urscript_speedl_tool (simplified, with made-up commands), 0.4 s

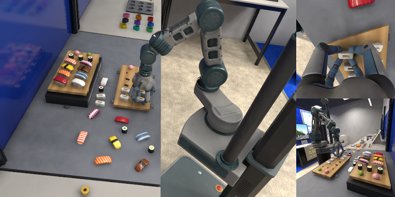R 72 813 891, 0 100 0, -42 0 91, 35, tips 0 -26 157, 26 0 157, 0 28 157, -27 0 157. Base. Camera 1660, 9 67 74, 99 -13 0

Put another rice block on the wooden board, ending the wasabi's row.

speedl(in_tool([0.000, 0.002, 0.001, 0.00, 0.00, 0.00]), a=5)
rq_move(188)
set_thumb([0.000, -0.029, 0.006])
set_index([0.036, 0.000, 0.010])
set_middle([0.003, 0.038, 0.010])
set_ring([-0.041, 0.000, 0.010])
set_base([0.000, 0.000, 0.000])
